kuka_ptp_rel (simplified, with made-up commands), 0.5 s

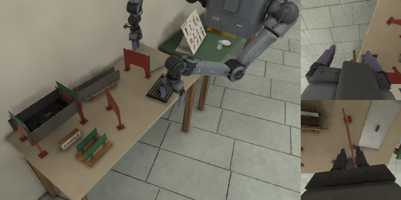R joints 0 116 -61 118 -26 2 4, 184 -573 991, -1 0 -100, -99 -15 0, 31. L joints 35 -16 -31 77 14 -115 21, 533 -46 1071, 0 0 -100, 0 -100 0, 94. Torso joints 563. Base. Camera 1296 405 1937, -56 -43 -71, -61 80 -1

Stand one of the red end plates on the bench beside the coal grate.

R: PTP_REL {A1 -0.63, A2 -2.17, A3 0.15, A4 -1.33, A5 -0.01, A6 -1.01, A7 -0.54}
L: PTP_REL {A1 -0.02, A2 0.05, A3 0.00, A4 0.09, A5 -0.01, A6 -0.06, A7 -0.01}
